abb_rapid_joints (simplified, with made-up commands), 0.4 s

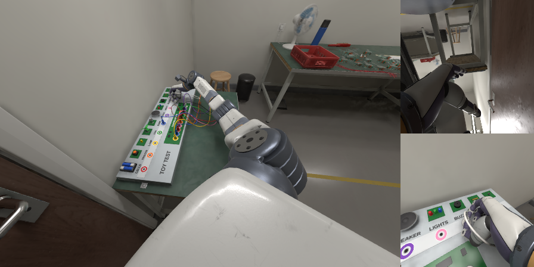R joints 45 47 -8 43 74 -62 -10, 660 -559 784, 17 49 -86, 96 -28 2, 2, tips 17 35 106, 20 58 107, 7 45 68, -10 41 61, -21 39 55. L joints -41 13 11 53 144 -107 56, 92 278 596, 68 -20 70, -24 85 47, 96, tips 15 12 123, 21 -106 124, 4 -106 125, -13 -107 122, -28 -104 102. Torso joints 581. Base. Head -55 48. Camera 95 -64 1291, 38 -54 -75, -82 -57 0
T_ROB_R: MoveAbsJ [44.9,47.4,-7.8,43.2,74.5,-62.3,-9.5], v10, fine, tool0;
T_ROB_R: g_MoveTo 1.6;
T_ROB_R: Set_thumb [17.5,34.6,105.7];
T_ROB_R: Set_index [20.1,57.8,107.2];
T_ROB_R: Set_middle [6.6,44.6,68.2];
T_ROB_R: Set_ring [-9.7,40.6,60.9];
T_ROB_R: Set_little [-21.4,39.5,54.8];
T_ROB_L: MoveAbsJ [-40.9,12.9,11.3,53.2,144.0,-106.7,56.3], v10, fine, tool0;
T_ROB_L: g_MoveTo 96.0;
T_ROB_L: Set_thumb [15.0,12.0,123.1];
T_ROB_L: Set_index [21.1,-105.7,124.2];
T_ROB_L: Set_middle [4.0,-106.2,125.3];
T_ROB_L: Set_ring [-12.5,-106.9,121.5];
T_ROB_L: Set_little [-28.2,-104.4,102.2];
Set_torso [581.3];
Set_base [0.0,0.0,0.0];
Set_head [-55.0,48.3];

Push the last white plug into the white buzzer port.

T_ROB_R: MoveAbsJ [45.2,48.0,-7.7,43.8,74.4,-63.0,-9.0], v20, fine, tool0;
T_ROB_R: g_MoveTo 11.0;
T_ROB_R: Set_thumb [17.5,28.7,106.5];
T_ROB_R: Set_index [17.2,64.9,107.7];
T_ROB_R: Set_middle [6.6,43.1,73.4];
T_ROB_R: Set_ring [-9.7,40.1,66.6];
T_ROB_R: Set_little [-21.3,39.2,58.0];
T_ROB_L: MoveAbsJ [-40.8,12.9,11.3,53.1,144.0,-106.7,56.3], v10, fine, tool0;
Set_head [-54.9,48.3];
